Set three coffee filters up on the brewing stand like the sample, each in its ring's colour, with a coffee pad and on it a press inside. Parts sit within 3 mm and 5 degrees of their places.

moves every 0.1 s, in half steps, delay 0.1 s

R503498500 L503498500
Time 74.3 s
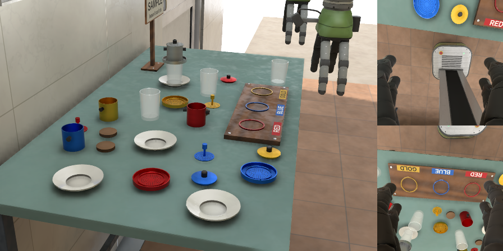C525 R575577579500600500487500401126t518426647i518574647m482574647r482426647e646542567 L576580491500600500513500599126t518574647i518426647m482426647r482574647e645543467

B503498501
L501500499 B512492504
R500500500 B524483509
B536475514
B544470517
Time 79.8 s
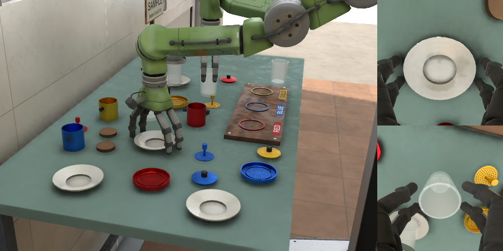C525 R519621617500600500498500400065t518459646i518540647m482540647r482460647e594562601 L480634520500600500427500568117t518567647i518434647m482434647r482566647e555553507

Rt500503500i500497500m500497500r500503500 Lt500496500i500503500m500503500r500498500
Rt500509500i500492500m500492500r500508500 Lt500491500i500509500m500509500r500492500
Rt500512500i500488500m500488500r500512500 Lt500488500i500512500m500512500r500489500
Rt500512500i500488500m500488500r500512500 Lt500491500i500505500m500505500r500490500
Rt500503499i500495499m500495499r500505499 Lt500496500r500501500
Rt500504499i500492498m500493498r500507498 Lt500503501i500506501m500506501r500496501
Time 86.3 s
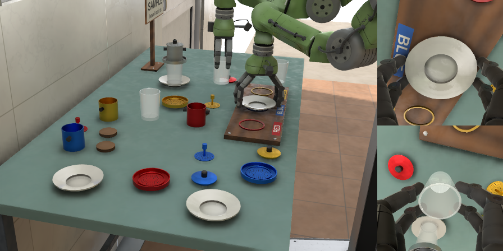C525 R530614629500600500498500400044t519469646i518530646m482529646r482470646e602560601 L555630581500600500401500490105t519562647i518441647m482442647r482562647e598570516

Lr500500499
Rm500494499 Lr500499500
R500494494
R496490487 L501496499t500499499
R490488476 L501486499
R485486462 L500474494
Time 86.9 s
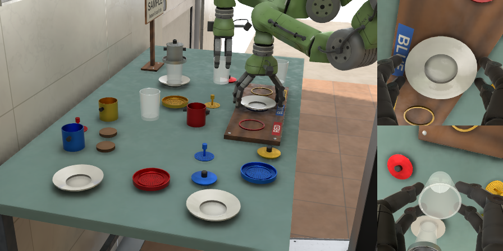C525 R530613628500600500498500400044t519469646i518530646m482530646r482470646e601560601 L555630581500600500401500490115t519566647i518435647m482435647r482566647e598570516

R480484441 L496466479
R480482424 L490466459
R490482411 L480472429
R506482407 L472482404
R528484410 L471490388499500499500
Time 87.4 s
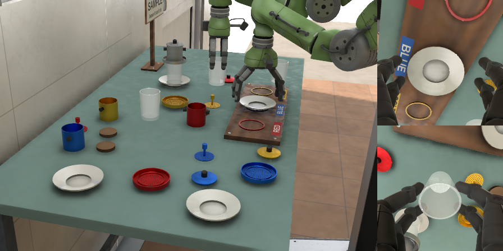C525 R525610615500600500498500400044t519469646i518530646m482530646r482470646e600559599 L554623575500600501401500490115t519565646i518435647m482435647r482566647e599569511

R550486420 L468494385
R568490429 L466496384
R578494439e572494502 L465498385
R582498446e574490509 L468498385e524502479
R579500449 L466498387
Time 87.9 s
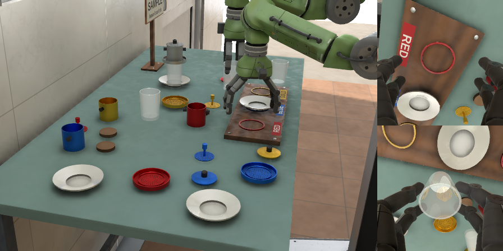C525 R538607592499600501498501400044t519469646i518530646m482530646r482470646e613559597 L544621544501600501401501490115t519565646i518435647m482435647r482566647e607569500

R572504453 L466500384
R559506461 L465500385
R540510475 L465500385
R523512486 L465500385
R508508494500500500500 L466500384
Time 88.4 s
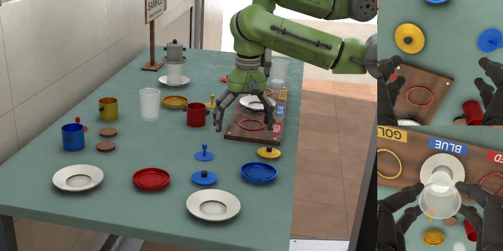C525 R553608582500600500498500400044t519470646i518530646m482530646r482470646e627559602 L536621518501600502400501490115t519565646i518435647m482435647r482566647e609569498

R503502497 L465500385
L463498384
L465500383
L466500384
L465500385
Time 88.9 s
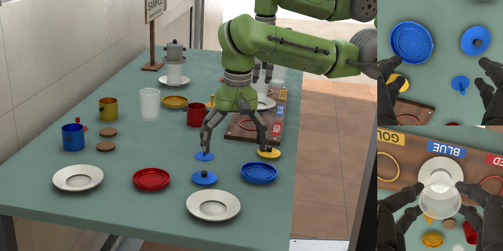C525 R555609581499600500498500400044t519470646i518530646m482530646r482470646e628559602 L527621489501600502401501490115t519565646i518435647m482435647r482566647e602568497

L463500384
L465500385
L469502392
L472504407
L480508432496500501500
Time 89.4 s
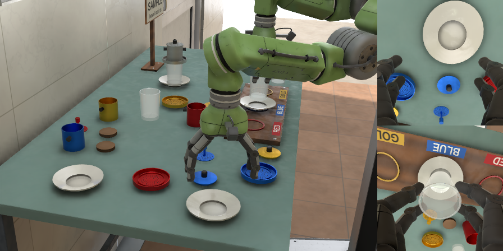C525 R555609581500600500498500400044t519470646i518530646m482530646r482470646e628559602 L518621457501600501401501490115t519565646i518435647m482435647r482566647e587565488

L489510460
L497508483
hold
hold
hold
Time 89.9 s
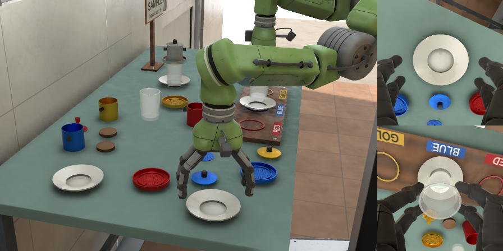C525 R555609581500600500498500400044t519470646i518530646m482530646r482470646e628559602 L515623447501600500401501490115t519565646i518435647m482435647r482566647e582564484

hold
hold
L500500503
R501500501
hold
hold
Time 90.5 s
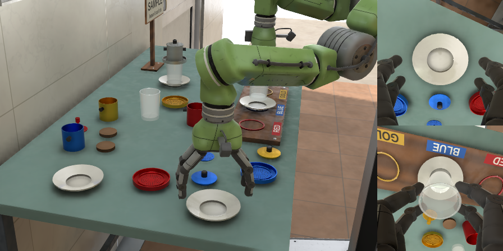C525 R555609581500600500498500400044t519470646i518530646m482530646r482470646e628559602 L514624447500600500401500490115t519565646i518435647m482435647r482566647e582564484

hold
R503504500 L501506501
R503510500 L501516501
R503518500 L501526501
R501522501 L501532501
R501522501 L503534500
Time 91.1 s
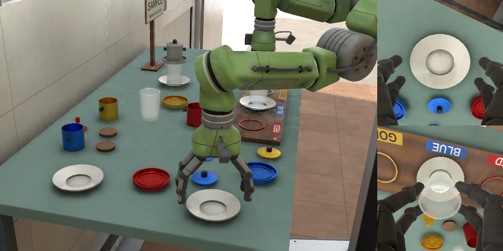C525 R555612581500600500498500400044t519470646i518530646m482530646r482470646e628560602 L514628447500600500401500490115t519565646i518435647m482435647r482566647e582565484

R501518501 L503528500
R504512501 L503518500
R504506501 L501510501
hold
hold
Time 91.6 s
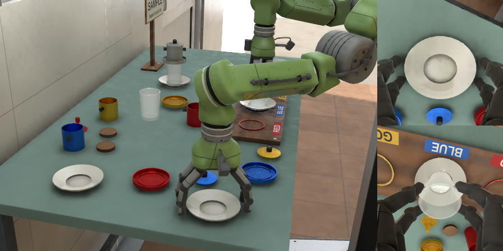C525 R555616581500600500498500400044t519470646i518530646m482530646r482470646e629561602 L514633447500600500401500490115t519565646i518435647m482435647r482566647e582566484

hold
Lt500494501i500505500m500505500r500495500
Lt500489500i500510500m500510500r500489500
Lt500489500i500511500m500511500r500489500
Lt500501500i500502500m500502500r500498500
Lt500499501i500506501m500505501r500495501
Lt500496502i500510502m500509502r500491502
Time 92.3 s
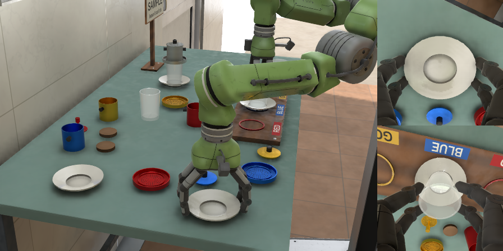C525 R555616581500600500498500400044t519470646i518530646m482530646r482470646e629561602 L514633447500600500401500490102t519559647i518441647m482442647r482559647e582566484

Lt500495501
Lt500493500i500511501m500510501r500488501
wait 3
Rt500503499i500496499m500497499r500504499 L503490503i500511501
Rt500500499i500499500m500499500r500501500 L504478507
Rt500499500i500501500m500501500r500499500 L510464524
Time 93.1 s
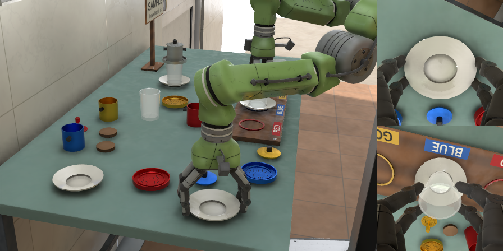C525 R555616581500600500498500400045t519469646i518530646m482530646r482470646e629561602 L514633448500600500401500490098t519557647i518443647m482444648r482557647e582566484

Rt500498500i500502500m500502500r500498500 L517456548
R501486501t500498501i500502500m500502500r500498500 L527456578
R501472501t500497500i500503500m500503500r500497500 L534464599
R494460500t500494500i500506500m500507500r500493500 L538476609501500499500
R483454497t500498500i500503500m500503500r500496500 L539484613
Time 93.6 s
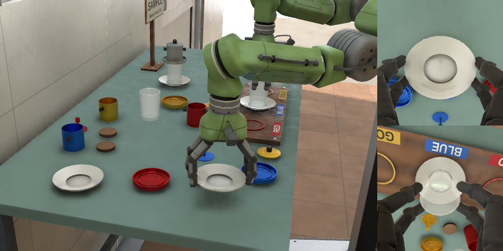C525 R555614581500600500498500400050t519467646i518532646m482532646r482468646e629560602 L518624459500600499400500490098t519557647i518443647m482444648r482557647e591567491

R458462491t500495500i500507500m500507500r500493500 L538492615
R429476486 L538496615
R405488481 L538500615
R393494480 L538500615
R387498480 L539502616
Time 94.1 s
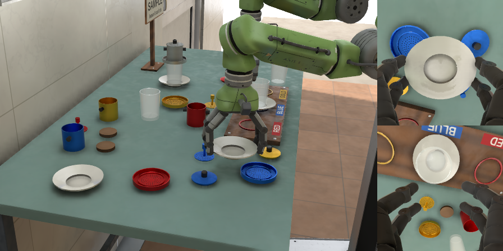C525 R541606578500600500498500400064t519460646i518540646m482540646r482460646e614559598 L528621491500600499401500490098t519557647i518443647m482444648r482557647e605568498

R387500480 L539504616
R388502479 L539504616
R388502479499500501500 L539504616
R388502479 L541506615
R388504479 L539506613
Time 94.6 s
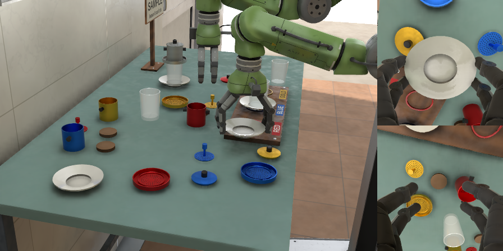C525 R512606573501600501498501400065t519460646i518541646m482541646r482459646e585558591 L538622520500600499401500490098t519557647i518443647m482444648r482557647e611569498

R388504479 L537508608
R388504479 L532510595
R395506480e404446480 L525514568
R411510481 L515514541
R439512487
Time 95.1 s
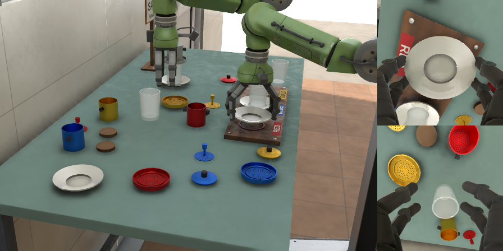C525 R486608568502600501498501400065t519460646i518541646m482541646r482459646e558547585 L545624543500600499400500490098t519557647i518443647m482444648r482557647e607571499

R466514491 L504502504
R489510497
hold
hold
R503500500
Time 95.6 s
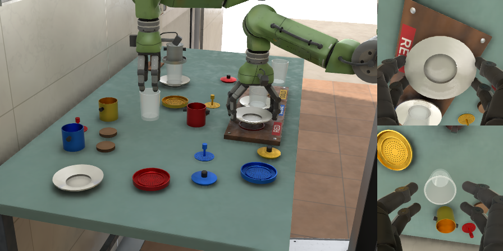C525 R474610566501600500498500400065t519460646i518541646m482541646r482459646e549542583 L547626547500600500401500490098t519557647i518443647m482444648r482557647e607571500

hold
hold
R500508500 L501502501
R500516500 L503506500
R501526499 L503510500
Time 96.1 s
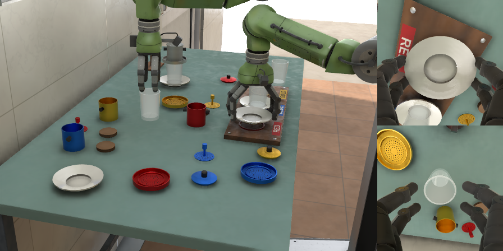C525 R474611565500600500498500400065t519460646i518541646m482541646r482459646e549542583 L546626547500600500401500490098t519557647i518443647m482444648r482557647e607571500

R501532499 L500512500
R503534500 L500512500
R501528501 L500510500
R503520500 L503508500
R503510500
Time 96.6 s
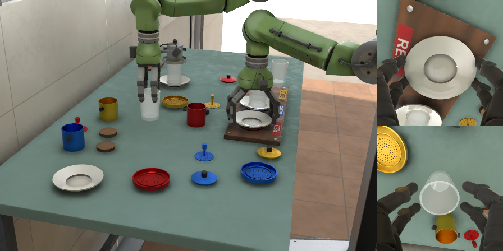C525 R474618565500600500498500400065t519460646i518541646m482541646r482459646e548543582 L546629547501600500401500490098t519557647i518443647m482444648r482557647e607572500

R503502500
R503500500
hold
Rt500506500i500494500m500494500r500506500
Rt500511500i500489500m500489500r500511500
Rt500512500i500488500m500488500r500512500
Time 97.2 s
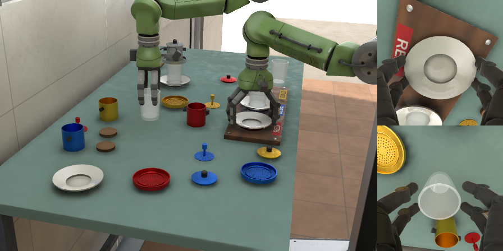C525 R474621565500600500498500400063t519461646i518540646m482540646r482460646e548543582 L547630547500600500401500490098t519557647i518443647m482444648r482557647e607572500

Rt500500501i500499500m500499500r500501500
Rt500504500i500493499m500494499r500507499
Rt500507499i500490498m500490498r500510498
Ri500489498m500488498r500511498
Rt500507498i500490498r500510498
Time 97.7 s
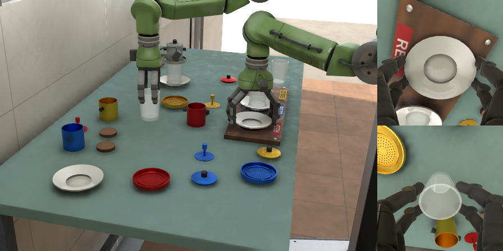C525 R474621565500600500498500400044t519470647i518530646m482530646r482471646e548543582 L546630547500600500401500490098t519557647i518443647m482444648r482557647e607572500

Ri500490498
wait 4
R503496500
hold
hold
hold
R504490501 L503500500t500497500i500505500m500505500r500495500
R506482500 Lt500501500i500500501m500500501r500500501
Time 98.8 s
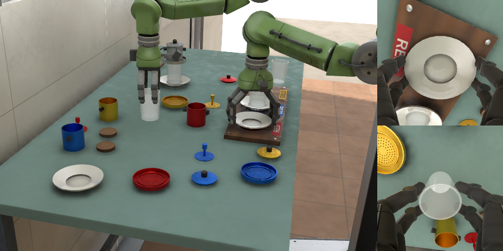C525 R474621565500600500498500400043t519471646i518530646m482529646r482471646e548543582 L546630547500600500401500490098t519557647i518443647m482444648r482557647e607572500

R511468500 Li500499500m500499500r500501500
R520458500 L500496500t500501500i500498500m500498500r500501500
R538446499 L501486499t500502500i500498500m500498500r500502500
R558440499 L500476497t500503500i500497500m500497500r500503500
R576444495 L493468484t500506500i500495500m500494500r500505500
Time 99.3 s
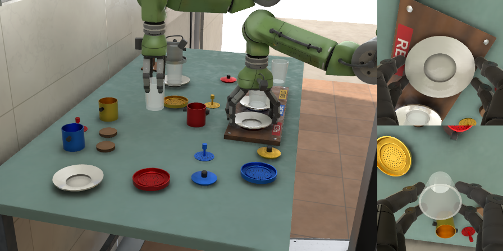C525 R479611565499600500498500400043t519471646i518530646m482529646r482471646e553546583 L546628547500600500401500490104t519560647i518440647m482441648r482560647e607572500

R586452493 L482466467t499497500i500501499m500500499r500498499
R593464489 L465474442t499493500i500506499m500506499r500495499
R595474485 L448484422i500509499m500509499r500491499
R598486482 L438492412i500504500m500504500r500495500
R598496479 L434494408i500503500m500503500r500497500
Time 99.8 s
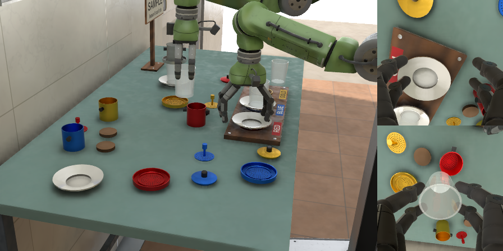C525 R501601563499600500498500400043t519471646i518530646m482529646r482471646e572552585 L538622533501600501401501490095t518556647i518445646m482445647r482556646e606570500

R596504478 L431496408
R596508475 L429498409t500499500r500499500
R596512469 L429498412i500506500m500505500r500494500
R595514468 L427498412i500501500m500501500r500499500
R592518465 L422498414t500499500
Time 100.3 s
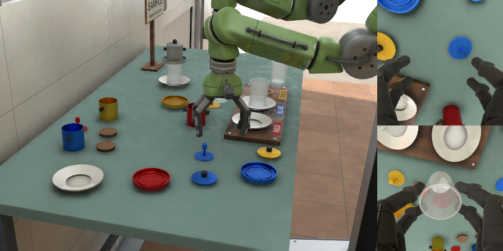C525 R525602556499600500498500400043t519471646i518530646m482529646r482471646e592558588 L520622510501600501401501490090t518554647i518448646m482448647r482552646e597569500

R589520465 L421498415m500498500
R579520466 L418498418i500498500
R565520472 L418500421i500499500
R544520482 L417500422
R524516490 L417500425
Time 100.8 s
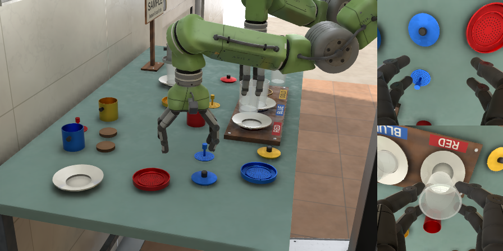C525 R545607548499600500498500400043t519471646i518530646m482529646r482471646e605562592 L499622489501600501401501490091t518553647i518447647m482447647r482553646e577564496

R511508497 L420500431
L429504440
L452508460
L473510479
L490506493500500503500
